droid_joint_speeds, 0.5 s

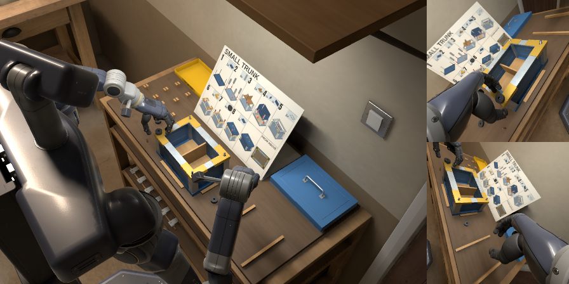R joints 51 38 -55 123 50 -99 -3, 412 -147 218, 0 0 -100, 77 63 0, 34, tips 15 22 124, 23 71 126, 7 72 125, -10 40 66, -21 39 59. L joints 88 86 -111 119 75 -37 8, 388 259 141, -4 -6 -100, -89 45 1, 47, tips 15 -16 125, 24 -78 126, 6 -78 125, -10 -40 64, -21 -39 58. Torso joints 652. Base. Camera -33 -646 1222, 38 53 -76, 81 -59 0

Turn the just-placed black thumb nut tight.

[0.01, -0.03, -0.02, 0.00, -0.02, 0.01, -0.02, 0.64, 0.000, 0.000, 0.000, 0.000, 0.000, 0.000, 0.000, 0.000, 0.000, 0.000, 0.000, 0.000, 0.000, 0.000, 0.000, -0.02, -0.03, -0.04, 0.07, -0.33, -0.01, 0.22, 0.46, 0.000, 0.000, 0.000, 0.000, 0.000, 0.000, 0.000, 0.000, 0.000, 0.000, 0.000, 0.000, 0.000, 0.000, 0.000, 0.007, 0.000, 0.000, 0.000]
